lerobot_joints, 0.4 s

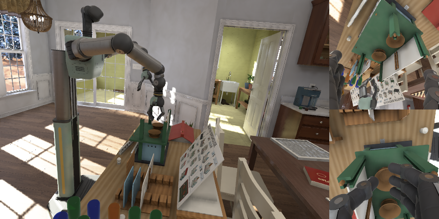R joints 104 36 -125 90 -63 13 -27, 564 -262 336, -4 2 -100, -98 19 4, 16, tips 0 -18 145, 23 16 146, 0 16 147, -23 16 147. L joints 112 45 -112 122 -50 7 10, 496 82 467, 16 -42 -89, 93 36 -1, 126, tips 0 76 145, 23 -74 147, 0 -74 147, -23 -74 147. Torso joints 918. Base. Camera 527 -1390 709, 8 96 -27, 99 -6 9
{"right_j1.pos": 103.7, "right_j2.pos": 36.3, "right_j3.pos": -125.2, "right_j4.pos": 89.7, "right_j5.pos": -63.4, "right_j6.pos": 13.2, "right_j7.pos": -26.7, "right_grip.pos": 13, "right_thumb_x.pos": 0.0, "right_thumb_y.pos": -18.0, "right_thumb_z.pos": 144.9, "right_index_x.pos": 23.0, "right_index_y.pos": 15.5, "right_index_z.pos": 146.2, "right_middle_x.pos": 0.0, "right_middle_y.pos": 15.5, "right_middle_z.pos": 146.9, "right_ring_x.pos": -23.0, "right_ring_y.pos": 15.5, "right_ring_z.pos": 146.6, "left_j1.pos": 112.0, "left_j2.pos": 45.5, "left_j3.pos": -111.8, "left_j4.pos": 121.7, "left_j5.pos": -50.4, "left_j6.pos": 6.6, "left_j7.pos": 9.6, "left_grip.pos": 100, "left_thumb_x.pos": 0.0, "left_thumb_y.pos": 75.6, "left_thumb_z.pos": 145.4, "left_index_x.pos": 23.0, "left_index_y.pos": -74.2, "left_index_z.pos": 146.8, "left_middle_x.pos": 0.0, "left_middle_y.pos": -73.6, "left_middle_z.pos": 146.7, "left_ring_x.pos": -23.0, "left_ring_y.pos": -74.0, "left_ring_z.pos": 146.7, "t1.pos": 918.5, "forward.pos": 0.0, "left.pos": 0.0, "turn_left.pos": 0.0}

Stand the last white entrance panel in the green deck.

{"right_j1.pos": 98.6, "right_j2.pos": 48.0, "right_j3.pos": -125.8, "right_j4.pos": 87.6, "right_j5.pos": -62.8, "right_j6.pos": 9.4, "right_j7.pos": -40.4, "right_grip.pos": 13, "right_thumb_x.pos": 0.0, "right_thumb_y.pos": -17.9, "right_thumb_z.pos": 145.0, "right_index_x.pos": 23.0, "right_index_y.pos": 15.3, "right_index_z.pos": 146.1, "right_middle_x.pos": 0.0, "right_middle_y.pos": 15.7, "right_middle_z.pos": 146.9, "right_ring_x.pos": -23.0, "right_ring_y.pos": 15.4, "right_ring_z.pos": 146.5, "left_j1.pos": 111.9, "left_j2.pos": 45.4, "left_j3.pos": -111.8, "left_j4.pos": 121.6, "left_j5.pos": -50.4, "left_j6.pos": 6.5, "left_j7.pos": 9.5, "left_grip.pos": 100, "left_thumb_x.pos": 0.0, "left_thumb_y.pos": 75.5, "left_thumb_z.pos": 145.4, "left_index_x.pos": 23.0, "left_index_y.pos": -74.2, "left_index_z.pos": 146.9, "left_middle_x.pos": 0.0, "left_middle_y.pos": -73.1, "left_middle_z.pos": 146.8, "left_ring_x.pos": -23.0, "left_ring_y.pos": -73.3, "left_ring_z.pos": 146.9, "t1.pos": 919.4, "forward.pos": 0.0, "left.pos": 0.0, "turn_left.pos": 0.0}
